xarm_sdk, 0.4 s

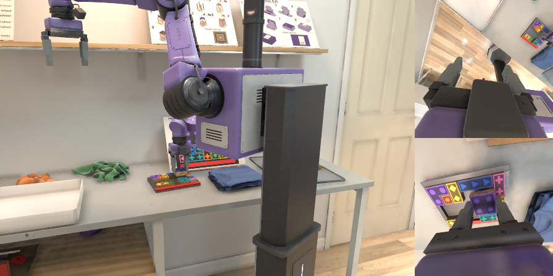R 506 -71 63, 0 1 -100, -33 -94 -1, 50. L 443 408 539, 0 0 -100, 0 -100 0, 94. Base. Camera -539 753 526, 70 -67 -23, -69 -72 0
right.set_servo_cartesian([506.1, -71.1, 62.6, -179.6, 0.1, -19.2])
right.set_gripper_position(456)
left.set_servo_cartesian([442.5, 408.4, 539.1, 180.0, 0.0, 0.0])
left.set_gripper_position(850)
base.move(0.0, 0.0, 0.0)

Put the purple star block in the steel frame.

right.set_servo_cartesian([506.3, -71.2, 55.3, -179.6, 0.1, -19.7])
right.set_gripper_position(396)
left.set_servo_cartesian([442.5, 408.3, 539.1, 180.0, 0.0, 0.0])
